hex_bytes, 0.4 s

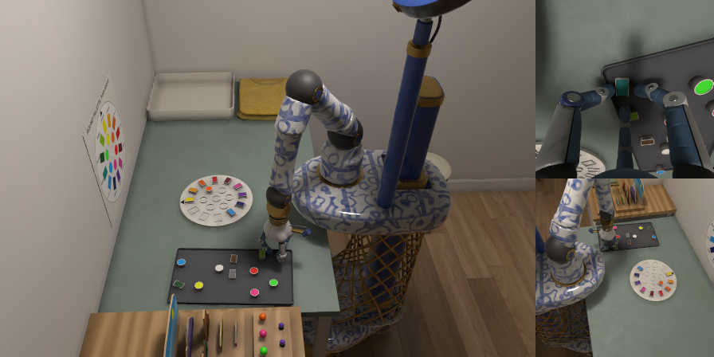R 30 1231 1010, 0 100 -1, -71 0 -71, 34, tips 0 -25 147, 22 12 147, -21 13 146. Base. Camera 1262, 0 67 74, 100 0 0

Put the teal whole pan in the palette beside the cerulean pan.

83A85B824800800800C2B800800800800800800800800800800800800
